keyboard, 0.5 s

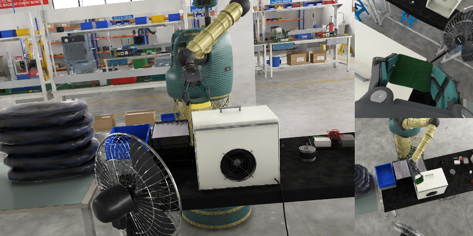R 59 364 1529, 16 77 -62, -97 0 -24, 83. Camera 778, -3 28 96, 100 9 0

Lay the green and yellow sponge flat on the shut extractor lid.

> d88 f37 s8 e11 x1
